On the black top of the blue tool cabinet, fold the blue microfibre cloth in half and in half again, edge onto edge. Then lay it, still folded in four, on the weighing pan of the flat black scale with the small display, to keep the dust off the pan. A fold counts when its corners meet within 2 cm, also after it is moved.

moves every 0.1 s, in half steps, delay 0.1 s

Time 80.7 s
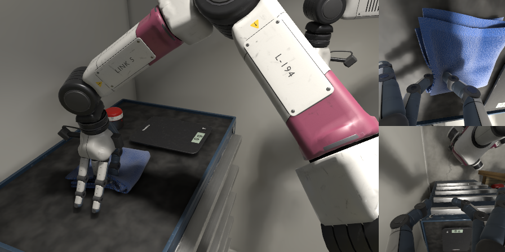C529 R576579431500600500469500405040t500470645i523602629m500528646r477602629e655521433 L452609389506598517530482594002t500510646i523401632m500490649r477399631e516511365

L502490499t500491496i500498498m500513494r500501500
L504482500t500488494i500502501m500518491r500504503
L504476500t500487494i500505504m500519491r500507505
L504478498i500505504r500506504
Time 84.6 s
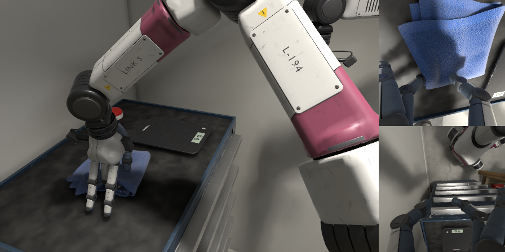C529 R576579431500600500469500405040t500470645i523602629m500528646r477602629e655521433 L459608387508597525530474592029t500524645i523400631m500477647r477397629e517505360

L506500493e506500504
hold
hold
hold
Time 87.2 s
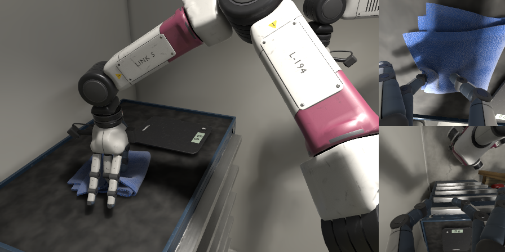C529 R576579431500600500469500405040t500470645i523602629m500528646r477602629e655521433 L457609390501600506516494599027t500524644i523402633m500479646r477399630e525513372

L503500507t500500501m500501500
L501500508t500496499i500497498m500506498r500502502
L500500506t500493497i500501500m500511496r500506505
L500502506t500491497i500505504m500513496r500506505
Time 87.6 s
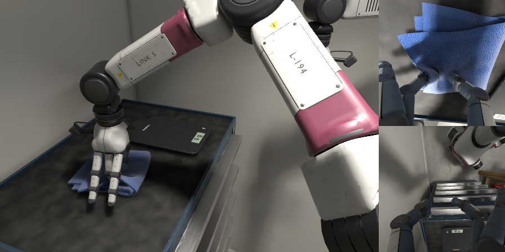C529 R576579431500600500469500405040t500470645i523602629m500528646r477602629e655521433 L457609391501600506516494598023t500522645i523401632m500481646r477397629e525514373

L502502506i500506505r500506505
L502500506t500495499i500506505m500506499r500506505
L500500504t500495499i500507505m500505499r500506505
L499500503r500507505
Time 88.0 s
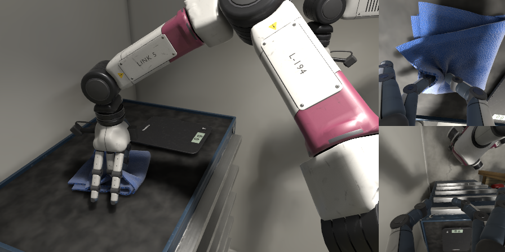C529 R576579431500600500469500405040t500470645i523602629m500528646r477602629e655521433 L457609392501600506516494599005t500514643i523405636m500492643r477404635e526514373

Lt500495499i500504503m500505499r500507504
Li500504503r500505503
Lt500495499m500506498r500506503
Li500501500r500507504
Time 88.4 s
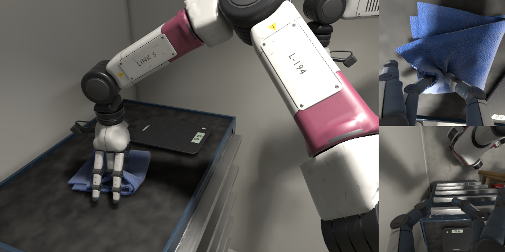C529 R576579431500600500469500405040t500470645i523602629m500528646r477602629e655521433 L457609392501600506516494598004t500514643i523411640m500492644r477412640e525514373

Lt500494499
Lt500494498m500507498r500505503
Li500495497r500503501
L503494501503500501500t500497499i500492495m500504499r500496498
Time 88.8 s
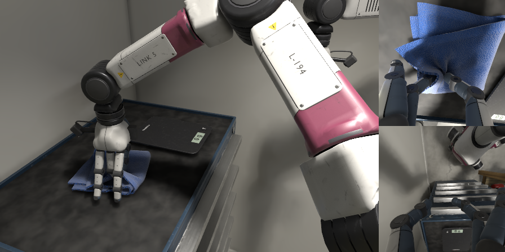C529 R576579431500600500469500405040t500470645i523602629m500528646r477602629e655521433 L457609392501600506516494598003t500513644i523416643m500492644r477419644e525514373

L503490501506500500500t500502500i500486490m500497501r500487492
L503490497t500505501i500491493m500492502r500486492
L500494489t500506501i500489491m500491502r500487491
L499498487t500508501i500491492m500490502r500488491
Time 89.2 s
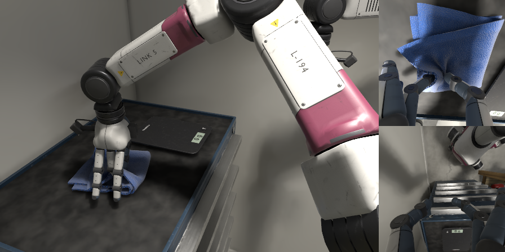C529 R576579431500600500469500405040t500470645i523602629m500528646r477602629e655521433 L458608392501600509516491598007t500515644i523406637m500489645r477410639e526512372

L500498485t500505501i500491492m500494501r500491492
L500498483t500506500m500494500r500494495
L499500481i500496496m500497500
L499502481t500506500m500495500r500497497
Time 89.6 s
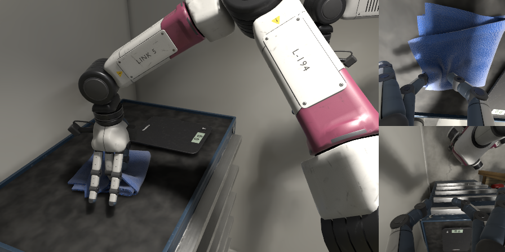C529 R576579431500600500469500405040t500470645i523602629m500528646r477602629e655521433 L458607389501600509516491598023t500521645i523401632m500480647r477399631e525511371

L500502483t500504500i500496496m500497500r500498498
L500504485t500506500i500496496m500494500
L499506487i500496496r500497498
L499512492
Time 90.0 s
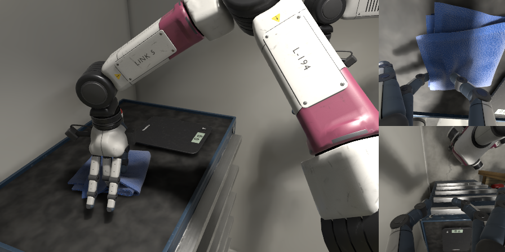C529 R576579431500600500469500405040t500470645i523602629m500528646r477602629e655521433 L458608385501600509516491598035t500527645i523402633m500475647r477399631e525510369

L501514497r500498498
L500510500
L500504500i500496496
hold
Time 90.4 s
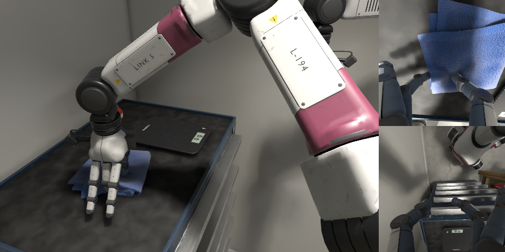C529 R576579431500600500469500405040t500470645i523602629m500528646r477602629e655521433 L458610384501600509516491598039t500529645i523402633m500472647r477397629e524510369

hold
L501500502502500499500t500498499m500504499r500501501
L502500504504500500500t500494499i500497497m500509498r500504503
L502500506506500500500t500491498i500501500m500513496r500506505
L502500506t500491498i500504503m500512497r500506505
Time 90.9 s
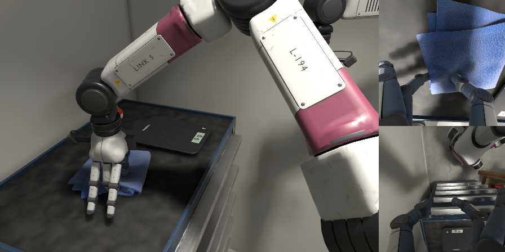C529 R576579431500600500469500405040t500470645i523602629m500528646r477602629e655521433 L458610385502599511516489598032t500527644i523403634m500477646r477399631e524510369

L500500506502500499500t500492498i500505503m500510497r500506505
L500500506502500499500t500493499i500503502m500507499r500506505
Lt500494499i500501501m500505499r500507505
Lt500495500i500499499m500504500r500507504
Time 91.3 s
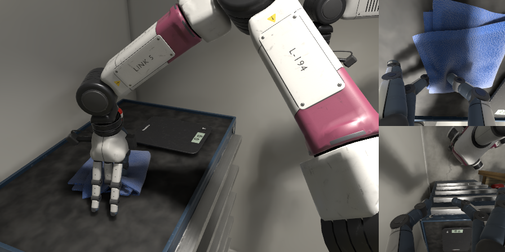C529 R576579431500600500469500405040t500470645i523602629m500528646r477602629e655521433 L458610386502599513516487598012t500518643i523412641m500489643r477406636e523509368

Lt500496500i500499499r500507504
Lt500498500i500499499m500500501r500507504
Lt500499501i500496497m500498502r500507504
Lt500497500i500494496m500502500r500504502
